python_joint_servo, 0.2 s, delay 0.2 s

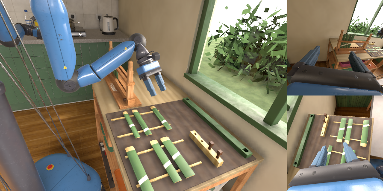R joints 39 -5 127 -35 -103 -123, 277 -532 241, -15 -59 -79, -95 32 -6, 53. L joints 50 25 71 83 -107 94, 527 418 294, 54 -83 -14, -84 -55 0, 94. Torso joints 779. Base. Camera -319 -737 589, 78 35 -52, 45 -89 7
right.servo_j([0.675, -0.079, 2.219, -0.602, -1.790, -2.141])
right.gripper.move(0.053)
left.servo_j([0.870, 0.438, 1.235, 1.452, -1.875, 1.635])
left.gripper.move(0.094)
torso.move(0.779)
base.move(0.000, 0.000, 0.000)

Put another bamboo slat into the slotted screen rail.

right.servo_j([0.975, 0.032, 1.980, -0.423, -1.724, -2.181])
left.servo_j([0.870, 0.438, 1.236, 1.452, -1.875, 1.636])
